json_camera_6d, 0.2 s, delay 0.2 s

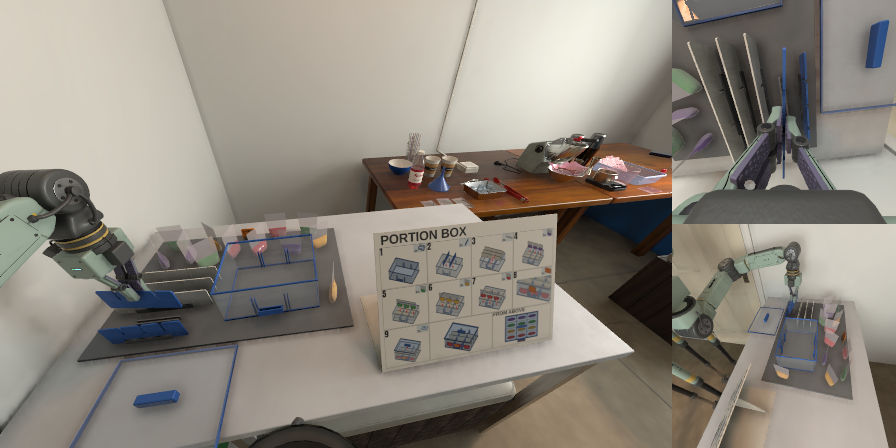R -440 148 487, 0 80 60, 0 60 -80, 2. Base. Camera 543, 0 -80 -60
{"arm": {"position": [-0.440, 0.148, 0.487], "rotation": [1.000, -0.003, 0.001, 0.003, 0.602, -0.799], "gripper": 0.002}, "base": [0.000, 0.000, 0.000]}

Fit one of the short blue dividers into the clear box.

{"arm": {"position": [-0.399, 0.088, 0.463], "rotation": [0.955, 0.179, -0.236, -0.297, 0.571, -0.765], "gripper": 0.000}, "base": [0.000, 0.000, 0.000]}
